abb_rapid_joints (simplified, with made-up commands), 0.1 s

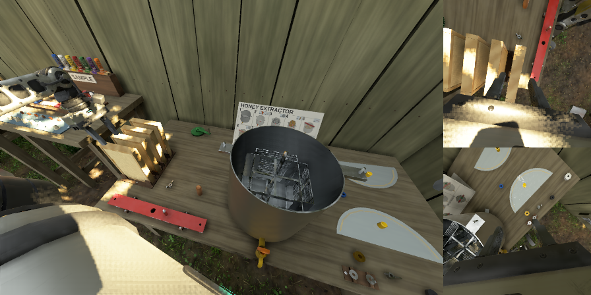R joints 96 71 -86 115 -98 92 -113, 432 -332 399, 23 -10 -97, -41 -91 0, 62. L joints 116 98 -120 74 -77 88 76, 297 595 296, 4 -26 -96, -98 -18 0, 48. Torso joints 472. Base. Head 26 46. Camera 112 36 666, 62 30 -72, 44 -90 0
T_ROB_R: MoveAbsJ [96.0,70.5,-86.1,114.5,-97.8,92.3,-112.6], v10, fine, tool0;
T_ROB_R: g_MoveTo 61.7;
T_ROB_L: MoveAbsJ [116.0,98.2,-120.5,74.2,-77.1,88.2,76.3], v10, fine, tool0;
T_ROB_L: g_MoveTo 47.8;
Set_torso [471.6];
Set_base [0.0,0.0,0.0];
Set_head [26.1,46.0];

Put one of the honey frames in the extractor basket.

T_ROB_R: MoveAbsJ [96.0,70.6,-86.1,114.6,-97.8,92.3,-112.6], v10, fine, tool0;
T_ROB_L: MoveAbsJ [114.4,97.8,-122.3,73.4,-75.8,84.8,76.0], v150, fine, tool0;
Set_base [-0.1,0.0,0.0];
